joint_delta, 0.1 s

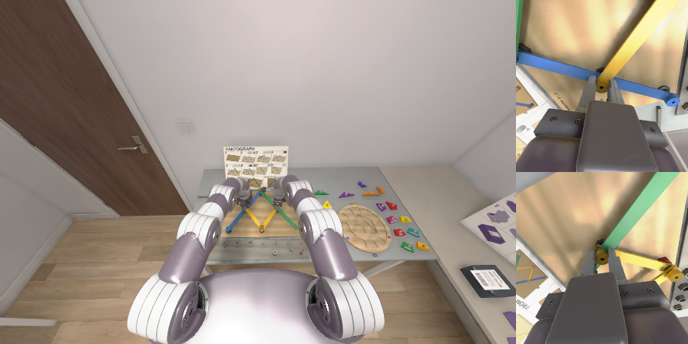R joints -7 85 14 41 0 39 106, 569 -125 55, 1 0 -100, -99 15 -1, 25. L joints -14 90 10 38 1 43 -107, 569 65 55, 0 -1 -100, -87 50 0, 24. Torso joints 882. Base. Camera 24 -2 965, 67 -1 -74, -2 -100 0

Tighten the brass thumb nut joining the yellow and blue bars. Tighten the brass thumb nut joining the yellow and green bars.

R499500501501500500510512 L499496504504491493503513 B500500500
